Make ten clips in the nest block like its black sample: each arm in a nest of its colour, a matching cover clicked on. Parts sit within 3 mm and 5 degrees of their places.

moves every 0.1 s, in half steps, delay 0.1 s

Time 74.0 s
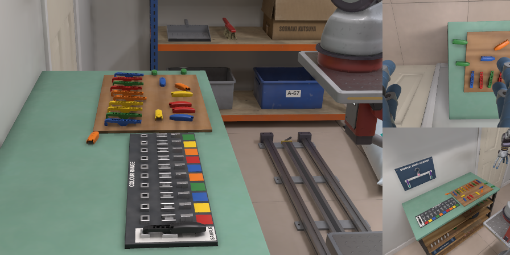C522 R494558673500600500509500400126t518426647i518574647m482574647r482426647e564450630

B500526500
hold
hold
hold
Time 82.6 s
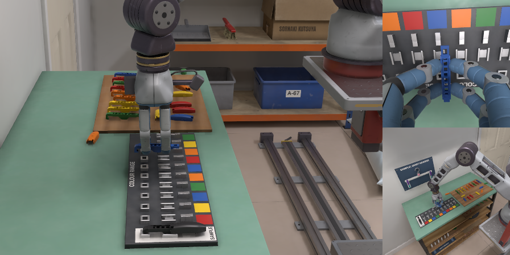C522 R488609495503600501507501400007t518488646i518511646m482511646r482488646e539480541

R521510404499498498500
R517516418499498498500
R514518439
R508518458497498499500
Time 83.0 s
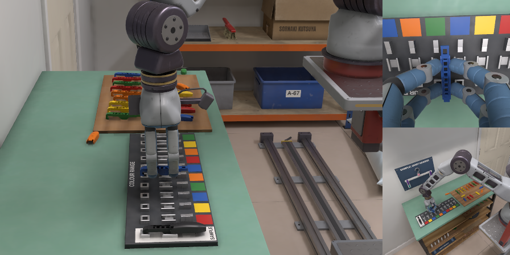C522 R492611477504600501509501400007t518488646i518511646m482511646r482488646e541488530

R503510479
R501504493
hold
hold
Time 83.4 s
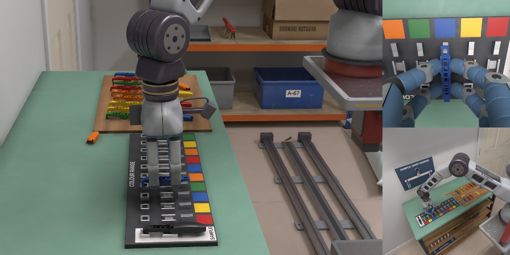C522 R493613473504600500509500400007t518488646i518511646m482511646r482488646e541491527

R503508501500502500500
R504516500
R504522500502502499500
R500522500
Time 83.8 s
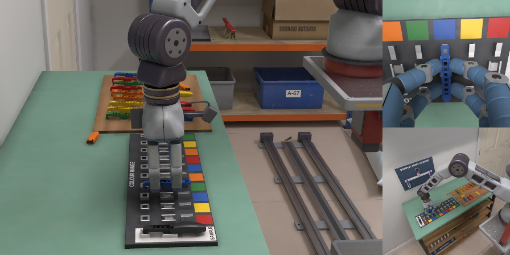C522 R494615473504600500508500400007t518488646i518511646m482511646r482488646e541492527

R500520500
R500516500
hold
hold
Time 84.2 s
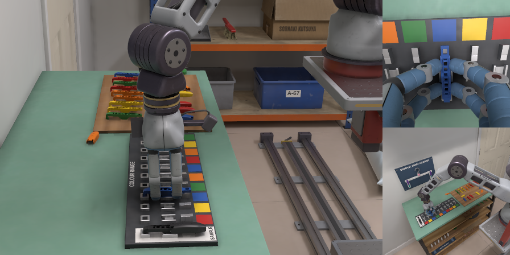C522 R494618473505600501508500400007t518488646i518511646m482511646r482488646e540494526

hold
Rt500506497i500491496m500491496r500510496
Rt500502499i500497499m500497499r500503499
Rt500499500i500501500m500501500r500499500
hold
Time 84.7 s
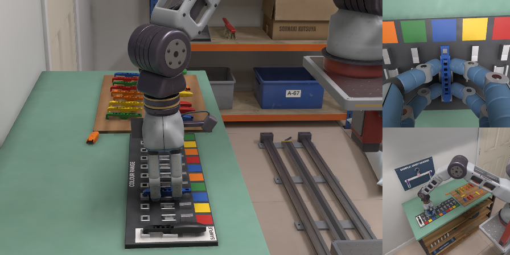C522 R494618473505600501508500400009t518487646i518512646m482512646r482488646e540495526

Rt500499500i500501500r500499500
Rt500499500m500501500
Rt500498500i500502500m500502500r500498500
hold
Ri500503500m500502500r500498500
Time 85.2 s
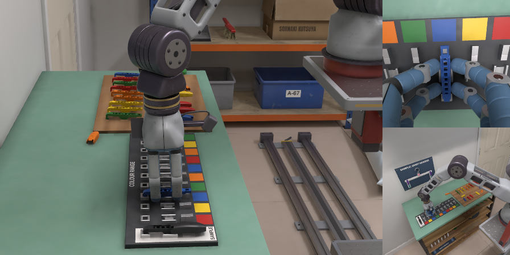C522 R494618473505600501508500400012t518485646i518514646m482514647r482486647e540495526

Rm500502500
Rt500499500r500499500
Rr500499500
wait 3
R500496500
R500484500
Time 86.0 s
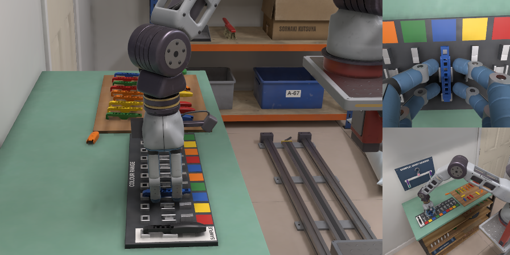C522 R494618473505600501508500400017t518483646i518516646m482516647r482483647e540495526

R499472503
R496460518
R489458537
R480464566
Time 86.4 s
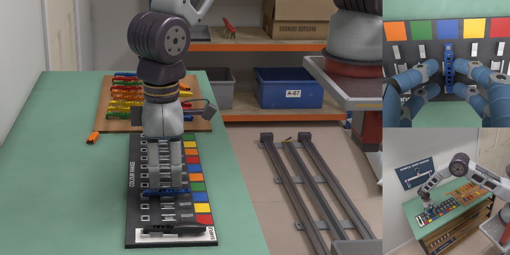C522 R493612475505600501508500400017t518483646i518516646m482517647r482483647e541491527

R472480592
R469492607499498503500
R469498607
R469500607
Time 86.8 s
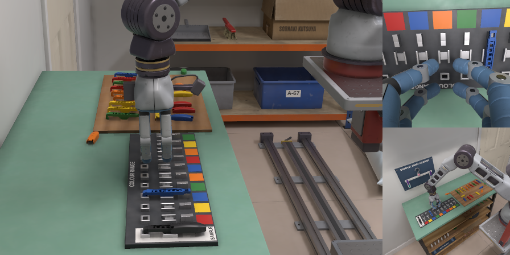C522 R487608493503600500509499400017t518483646i518517647m482517647r482483647e539483537

R467500608
R467500608501500502500
R468500606
R468500606
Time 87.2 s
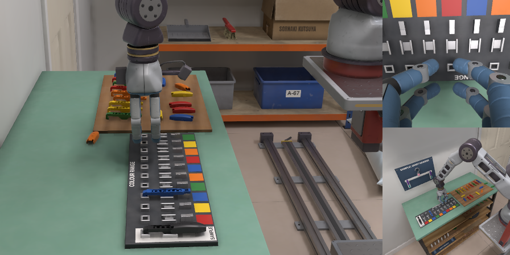C522 R481609515503600500509499400017t518483646i518517646m482517647r482483647e535478549

R469500607501498502500
R469500607
R468498606
R468500606501500502500
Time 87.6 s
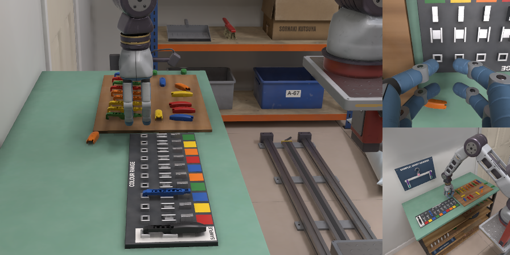C522 R474608537502600500510499400017t518483646i518517646m482517647r482483647e531475561

R469500607
R469502607
R468506606
R472512595501498502500
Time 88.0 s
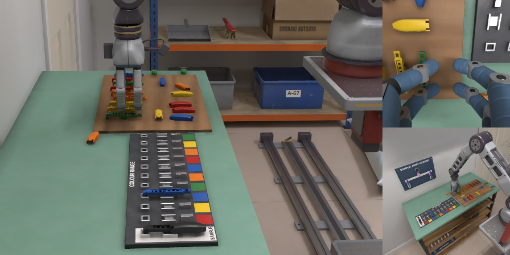C522 R467609559501600500510499400017t518483646i518517646m482517647r482483647e528474573

R475516584
R482518563
R488518542501500502500
R494512519
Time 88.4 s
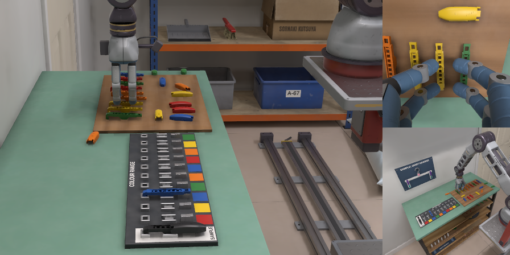C522 R463612574500600500511500401017t518483646i518517646m482517647r482483647e524477582

hold
hold
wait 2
R500510500
R499518498500502500500
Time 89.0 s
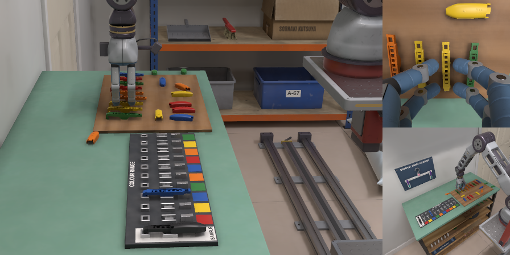C522 R462613576500600500511500401017t518483646i518517646m482517647r482483647e523478584

R499522498
R499518498
R500518500
R500514500
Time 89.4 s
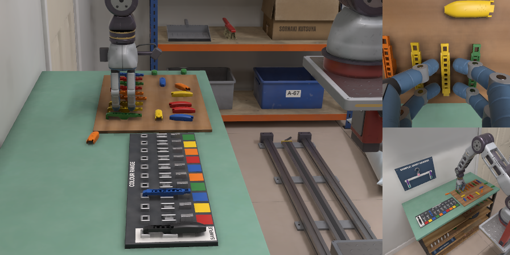C522 R462617576500600500510500400017t518483646i518517646m482517647r482483647e521480583

R500508500
hold
hold
hold
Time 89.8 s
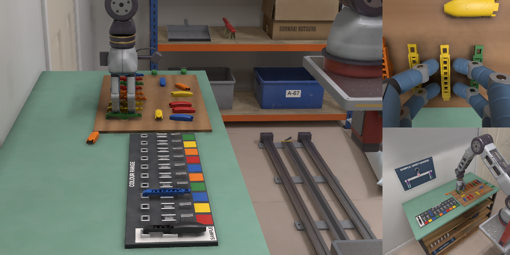C522 R462619575500600500510500400017t518483646i518517646m482517647r482483647e520481583

R500502500t500502500i500497500m500497500r500504500
Rt500504500i500495500m500495500r500505500
Rm500495500r500505500
R500498500t500504501i500495500m500495500r500505500
R500486500t500499501i500499500m500499500r500501500
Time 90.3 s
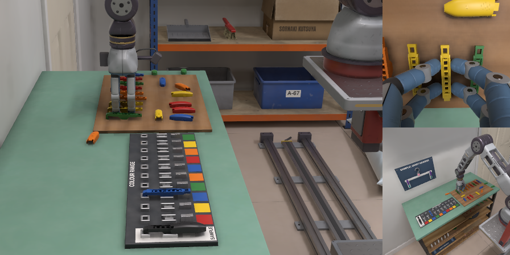C522 R462619575500600500510500400010t518487646i518513647m482513647r482487647e520481583

R501472497t500503498i500494497m500494497r500506497
R507456479t500506496i500489495m500489495r500511495
R514452453t500509496i500487495m500486494r500514494
R520462420i500489495
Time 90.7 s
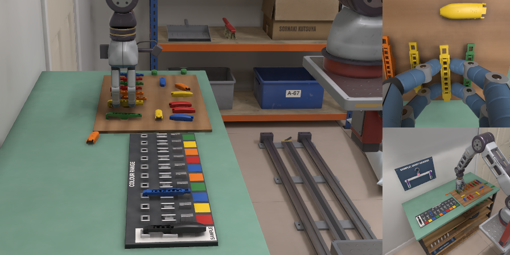C522 R463612573500600500510500400008t518487646i518511646m482512646r482488646e523478583

R528480399501500497500m500488495
R533492387
R532498385
R532500385499500498500
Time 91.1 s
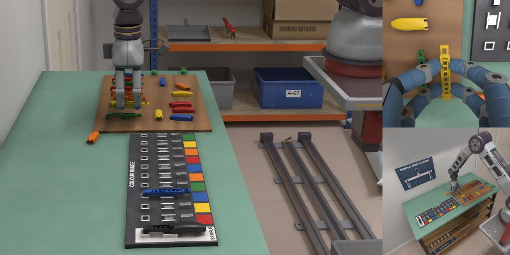C522 R469608552500600501510501400007t518488646i518511646m482512646r482488646e528474572

R532500385
R532500385
R532500385499500498500
R532500385
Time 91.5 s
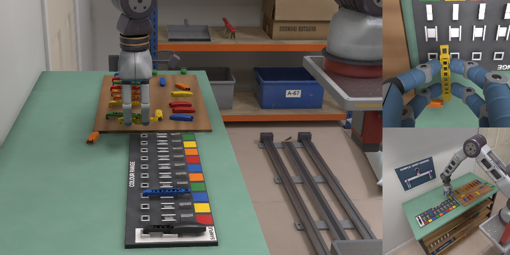C522 R475608529501600501510501400007t518488646i518511646m482512646r482488646e532476559

R532500385
R532502385499502498500
R532500385
R532500385499500498500
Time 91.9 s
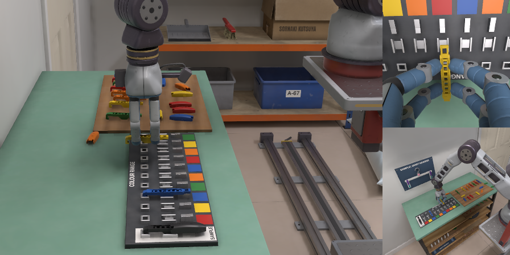C522 R482608506502600501509500400007t518488646i518511646m482512646r482488646e535479547

R532500385
R532502385
R530504386499500498500
R529510394
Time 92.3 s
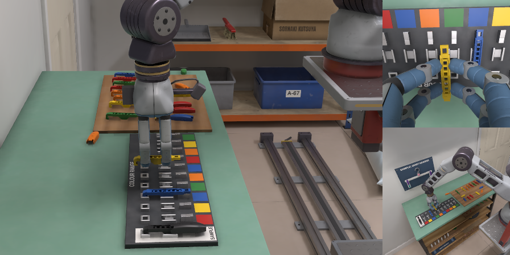C522 R489609482503600501509501400007t518488646i518511646m482512646r482488646e539485535

R525514407
R519518430
R512518453
R506512477
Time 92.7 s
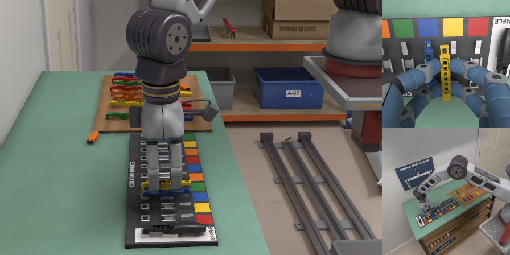C522 R494612465504600501509501400007t518488646i518511646m482512646r482488646e542494524

R503504492
hold
hold
R500510500499504498500
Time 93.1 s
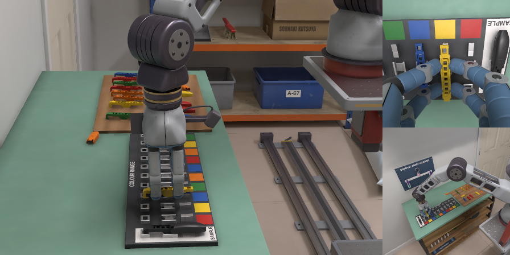C522 R494613463504600501509500400007t518488646i518511646m482512646r482488646e542496522

R501520502
R499526503500504500500
R501522502
R500518500
